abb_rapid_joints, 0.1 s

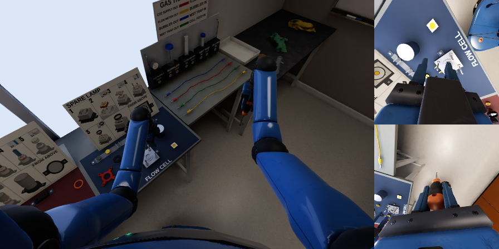R joints 3 42 69 0 -111 -169, 661 -247 271, 0 0 -100, -24 -97 0, 32. L joints -1 14 87 4 -96 -92, 545 194 123, 9 -7 -99, -99 5 -10, 45. Torso joints 845. Base. Camera 103 4 910, 57 3 -82, 6 -100 0
T_ROB_R: MoveAbsJ [3.1,42.4,68.6,0.2,-111.0,-169.3], vmax, fine, tool0;
T_ROB_R: g_MoveTo 31.7;
T_ROB_L: MoveAbsJ [-0.6,14.4,87.3,4.2,-96.3,-92.0], vmax, fine, tool0;
T_ROB_L: g_MoveTo 45.3;
Set_torso [845.0];
Set_base [0.0,0.0,0.0];

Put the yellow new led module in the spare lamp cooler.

T_ROB_R: g_MoveTo 0.2;
T_ROB_L: MoveAbsJ [-6.7,19.4,80.1,2.7,-96.7,-103.7], vmax, fine, tool0;
